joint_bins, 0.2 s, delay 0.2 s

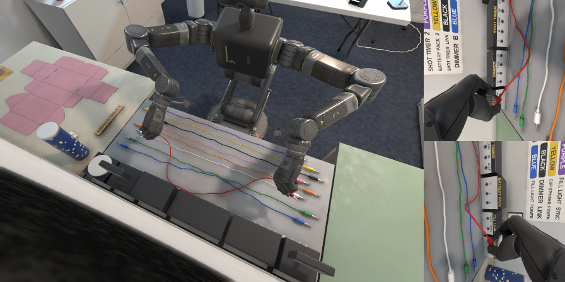R joints 120 36 -103 99 49 -71 26, 666 -194 113, 36 -57 -74, 85 53 0, 1, tips 15 36 124, 17 59 126, 6 45 63, -10 42 56, -22 42 51. L joints 127 62 -112 99 54 -54 7, 652 399 114, 34 59 -74, -87 50 0, 1, tips 15 -36 124, 16 -59 125, 7 -45 63, -10 -42 57, -22 -41 52. Torso joints 135. Base. Camera 916 246 789, -43 -24 -87, -43 90 -3

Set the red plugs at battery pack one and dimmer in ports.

126 126 132 128 133 145 109 0 128 128 128 128 128 128 128 127 129 128 127 129 128 128 128 126 129 130 128 148 144 96 0 128 128 128 128 128 128 128 128 128 129 127 127 128 128 128 128 128 128 128
